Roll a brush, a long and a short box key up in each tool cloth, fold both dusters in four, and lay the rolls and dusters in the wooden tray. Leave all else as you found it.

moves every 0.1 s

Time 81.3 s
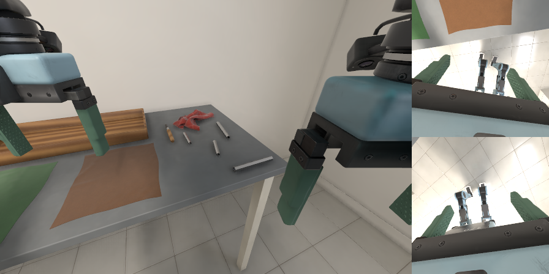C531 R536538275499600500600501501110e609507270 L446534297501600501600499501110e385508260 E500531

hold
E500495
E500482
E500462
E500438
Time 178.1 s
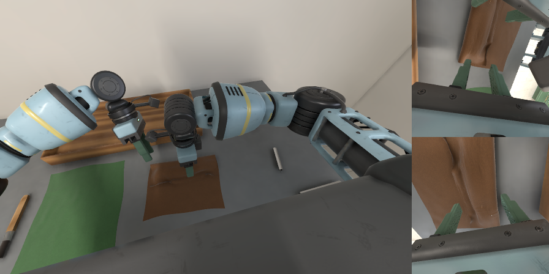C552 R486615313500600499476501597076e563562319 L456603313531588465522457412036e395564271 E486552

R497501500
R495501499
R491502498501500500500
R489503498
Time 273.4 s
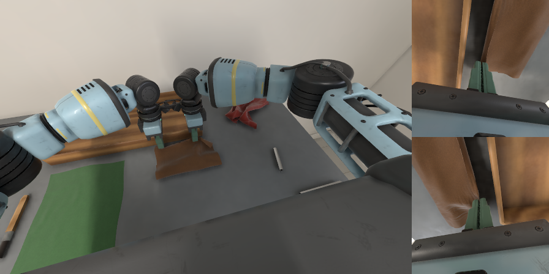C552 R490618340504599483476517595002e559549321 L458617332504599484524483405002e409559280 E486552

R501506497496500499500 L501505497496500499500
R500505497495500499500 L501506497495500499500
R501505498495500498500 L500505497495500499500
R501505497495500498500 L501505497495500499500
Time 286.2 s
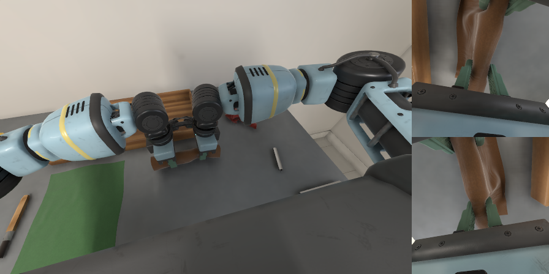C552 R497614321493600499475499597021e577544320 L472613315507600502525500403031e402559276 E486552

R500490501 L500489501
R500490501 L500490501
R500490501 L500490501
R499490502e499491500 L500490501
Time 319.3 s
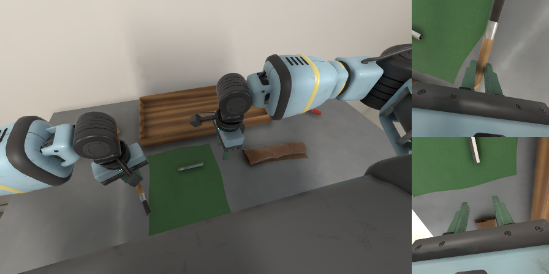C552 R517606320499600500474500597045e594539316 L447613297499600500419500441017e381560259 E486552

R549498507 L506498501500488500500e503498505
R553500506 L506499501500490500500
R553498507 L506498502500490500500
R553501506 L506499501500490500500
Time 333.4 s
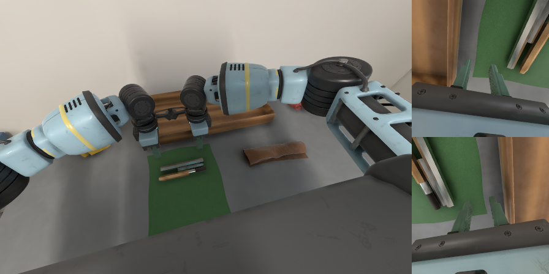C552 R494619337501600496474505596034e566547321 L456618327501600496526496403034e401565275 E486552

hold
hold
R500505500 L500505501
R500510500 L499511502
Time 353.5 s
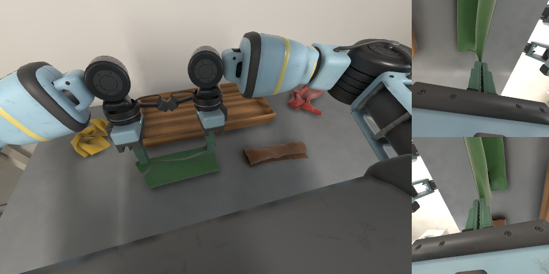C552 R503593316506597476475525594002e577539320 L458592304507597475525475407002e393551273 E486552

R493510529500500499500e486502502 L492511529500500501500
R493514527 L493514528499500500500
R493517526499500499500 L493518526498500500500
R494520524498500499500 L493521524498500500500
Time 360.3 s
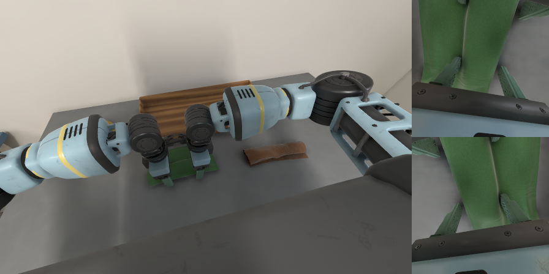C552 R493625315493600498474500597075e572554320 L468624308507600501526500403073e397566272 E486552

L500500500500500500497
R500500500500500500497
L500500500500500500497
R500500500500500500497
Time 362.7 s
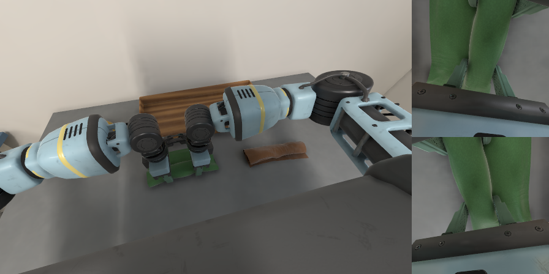C552 R493624315493600498474500597047e572554320 L468623309507600502526500403047e397566271 E486552

hold
hold
hold
hold
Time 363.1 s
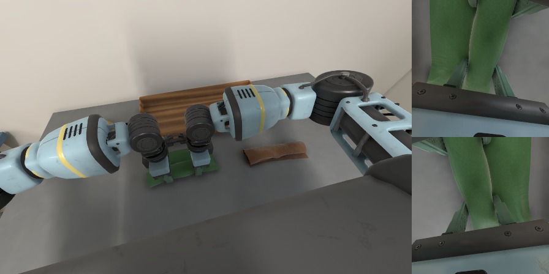C552 R493624315493600498474500597047e572554320 L468623309507600502526500403047e397566272 E486552

hold
hold
hold
R501496500499500500500 L500496499499500500500
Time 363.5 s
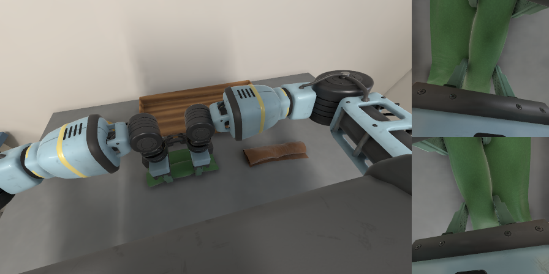C552 R493624315493600498474500597047e572554320 L468623309507600502526500403047e397566272 E486552

R501490500498500499500 L500490499498500500500
R501484499498500499497 L501484498498500500497
R501480496497500499500 L501479496497500499500e500488503
R502479492494500498497 L502478493494500498500e500488503
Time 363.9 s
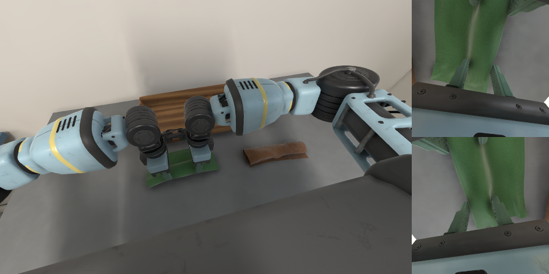C552 R493618314495600494474504596042e573551321 L468617307507600498526496403042e397563272 E486552

R503480488491500498500 L503480489491500498497
R504484486491500498497 L504484486490500498500
R502491491494500499500 L502490490494500499497
R501498497498500499497
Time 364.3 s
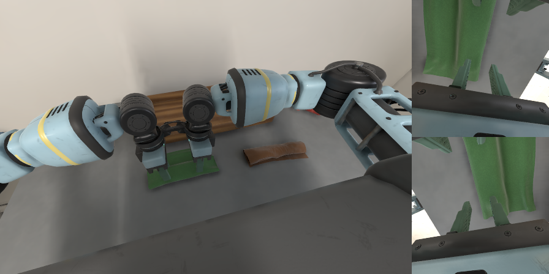C552 R494611309497599483474516595036e573549321 L470610303510599486526484405036e397560273 E486552

L500500500500500500497
R500500500500500500497 L500500500
L500500500500500500497
R500500500500500500497
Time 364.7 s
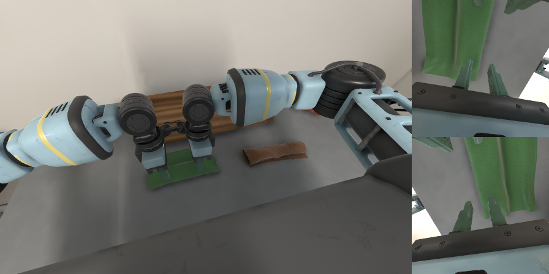C552 R495611309497598483474516595030e573549321 L470610302510599486526484405030e397560273 E486552

L500500500500500500497
R500500500500500500497
L500500500500500500497
R500500500500500500497
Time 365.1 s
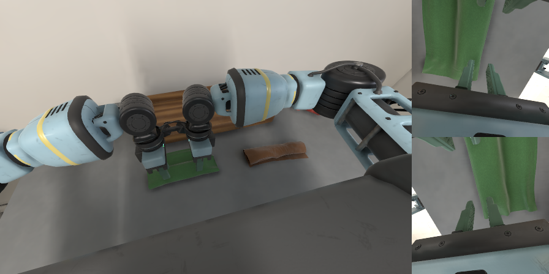C552 R495611309497598483474516595024e573549321 L470610302510599486526484405024e397560273 E486552

L500500500500500500497
R500500500500500500497
L500500500500500500497
R500500500500500500497
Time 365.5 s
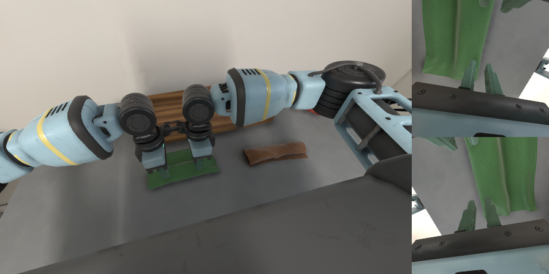C552 R495611309497598483474516595018e573549321 L470610302510599486526484405018e397560273 E486552

L500500500500500500497
R500500500500500500497
L500500500500500500497
R500500500500500500497
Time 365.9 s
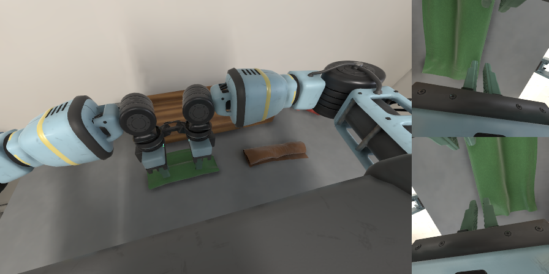C552 R495611309497598483474516595012e573549321 L470610302510599486526484405012e397560273 E486552

L500500500500500500497
R500500500500500500497
L500500500500500500497
R500500500500500500497
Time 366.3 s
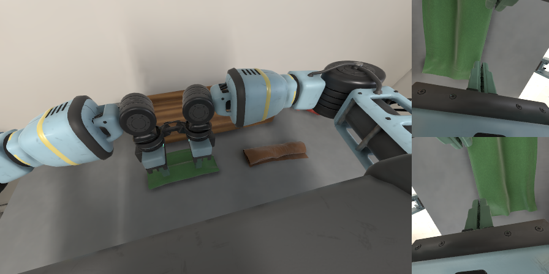C552 R495611309497598483474516595002e573549321 L470610302510599486526484405002e397560273 E486552

R500501501500500500540 L499501500500500500540
R503501502502500500540 L496501500501500501540
R507502504503500500540 L492502500503500502540
R511503506505500499540 L487503501505500503540
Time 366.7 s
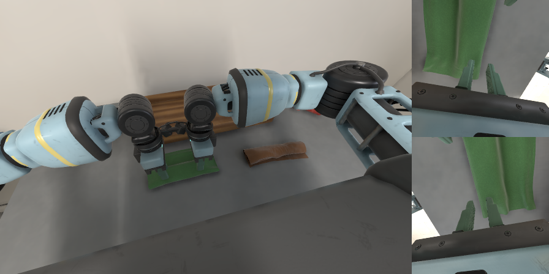C552 R496612310497599485474514596030e574549321 L468610302509599488526487404032e396560272 E486552

R513504508507500499540 L484505501506500504540
R514505509508500499540 L482506501506501505540
R514506510508500498527 L482506501506501505500
R513507509506499498500 L484508501505500503500
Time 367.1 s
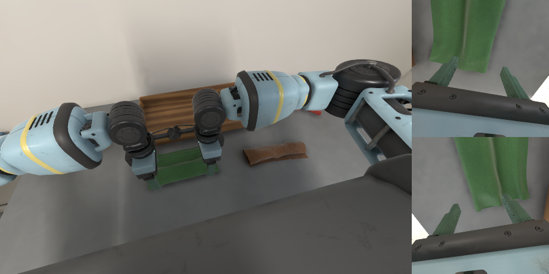C552 R502614314499600497474503597086e579548320 L460613303502600497526497403086e391559269 E486552

R511509507504500499500 L486510500503500502500
R507510505 L490510499
R504508503 L494507500
R502504502 L497504500
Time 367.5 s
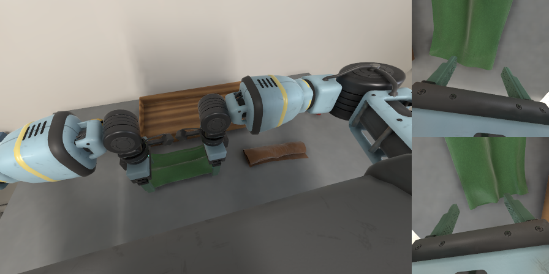C552 R505618317500600500474500597086e581549319 L456617303500600500526500403086e388561266 E486552

hold
R500500500
hold
R500501500 L500501500
R500507500 L500506501
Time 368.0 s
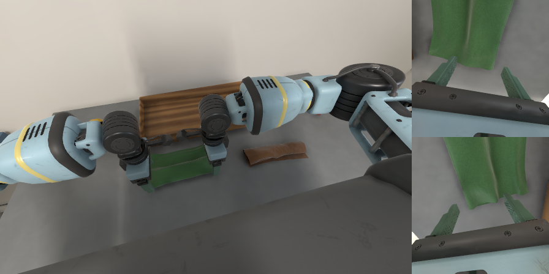C552 R505618317500600500474500597086e581549319 L455617303500600500526500403086e388561266 E486552

R500513500 L500513501
R500516500 L501516500
R500515500e499505500 L500515499500499500500
R500509500500500501500 L500509500
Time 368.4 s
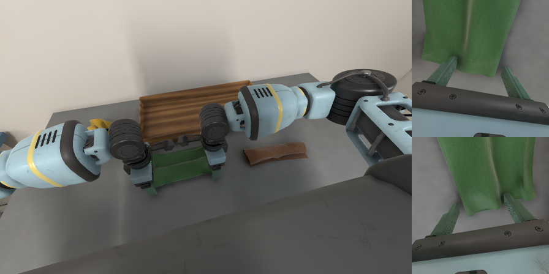C552 R506625317500600500474500597086e581552319 L455624303500600500526500404086e389564266 E486552

hold
hold
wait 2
R500501500 L500501500
R500502500
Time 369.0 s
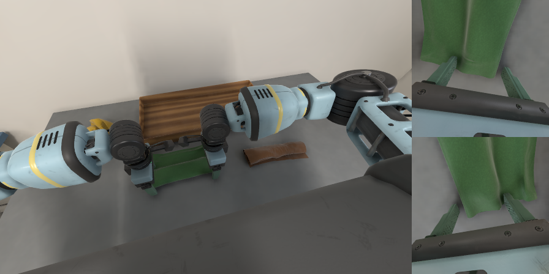C552 R506625317500600500474500597086e581553319 L455624303500600500527500404086e389565266 E486552

R500502500 L500502500
R500503500 L500503500
L500503500
R500502500
hold
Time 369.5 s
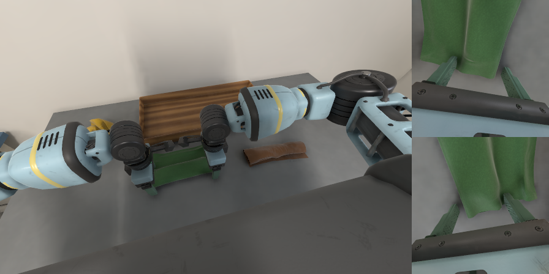C552 R505625317500600501474499597086e581553319 L455624303500600501527501404086e389565266 E486552

hold
R500502500499499500494 L500503500499500499494
L500502500
R500502500499500500494
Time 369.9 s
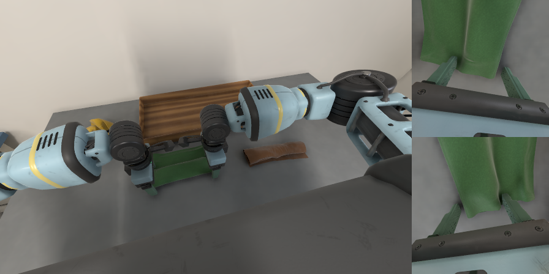C552 R505625317499600501474499596076e581553319 L456624303500600501527501404086e389565266 E486552

R500502499499500499494
R500502499499500499494
L500502499499501500494
R500502499499500500494
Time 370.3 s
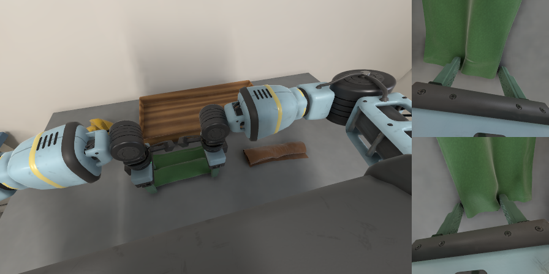C552 R505625317500600501474499597065e581553319 L456624303500600501526501403074e389565265 E486552

L500502499499500500494
R501502499499500500494
L500502499499500500494
R500502499499500500494
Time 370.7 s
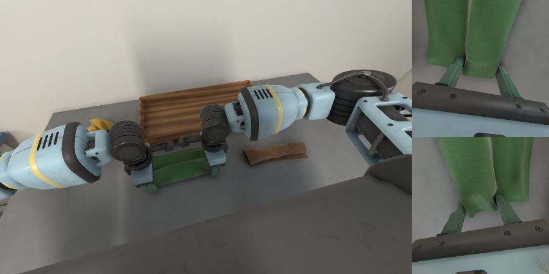C552 R505625317500600501474499597053e581553319 L456624303500600501526501403062e389565266 E486552

L500502500499500500494
R500502499499500500494
L500502499499500499494
R501503499499500500494
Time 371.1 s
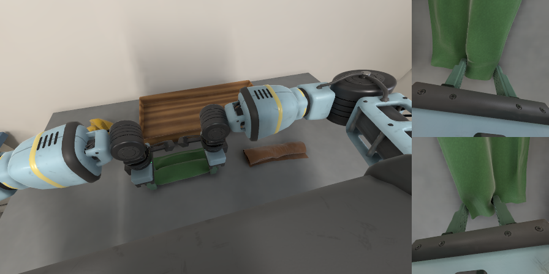C552 R505625317499600500474499597042e581553319 L456624303500600501526501404051e389565266 E486552

L499503499499500500494
R501502499499500499494
L500502499499500500494
R500503500499500500494
